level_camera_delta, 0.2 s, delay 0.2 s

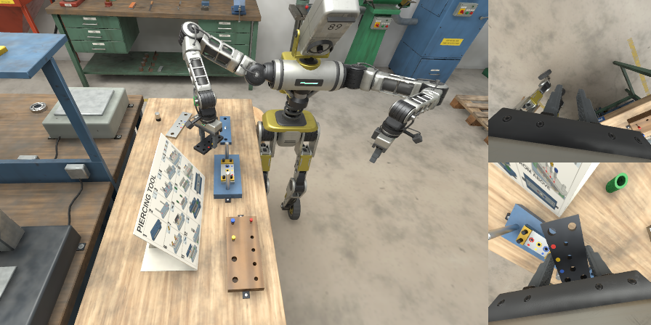R -110 753 825, 0 100 0, -81 0 58, 58. L 537 676 694, 1 100 0, -67 0 -74, 29. Base. Camera 921, 4 73 69, 100 -5 0

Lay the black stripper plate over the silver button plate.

R550499466500453500490 L500500500 B500500500
